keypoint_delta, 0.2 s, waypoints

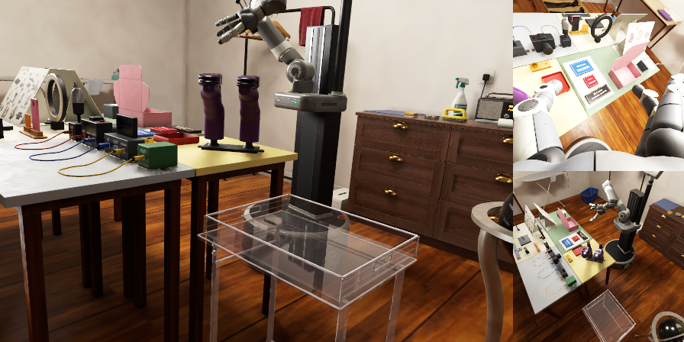R -161 -152 1846, -83 56 2, -16 -27 95, 128, tips 0 -78 176, 30 121 160, 0 73 178, -30 121 160. Base. Camera 1017, 1 23 97, 100 -6 0

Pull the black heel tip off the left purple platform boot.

R486509467524499489487508447t500507500i500504496m500488500r500504496
